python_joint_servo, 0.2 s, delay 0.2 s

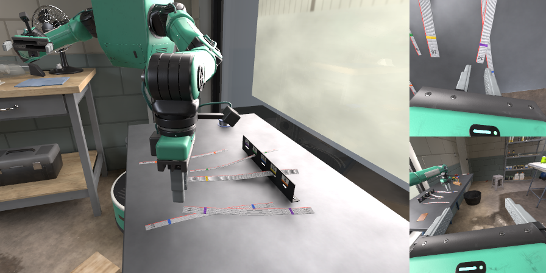R joints 52 56 -61 137 22 -28 -135, 512 -64 1110, 60 79 -10, 80 -60 9, 110. L joints 65 46 -35 34 -129 94 93, 677 683 895, 0 0 -100, 90 43 0, 27. Torso joints 637. Camera 983 912 1173, -79 -46 -41, -50 87 -1
right.servo_j([0.915, 0.983, -1.063, 2.394, 0.392, -0.481, -2.358])
right.gripper.move(0.110)
left.servo_j([1.134, 0.803, -0.612, 0.594, -2.257, 1.643, 1.629])
left.gripper.move(0.027)
torso.move(0.637)

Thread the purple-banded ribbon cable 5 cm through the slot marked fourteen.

left.servo_j([1.113, 0.774, -0.621, 0.555, -2.255, 1.592, 1.615])
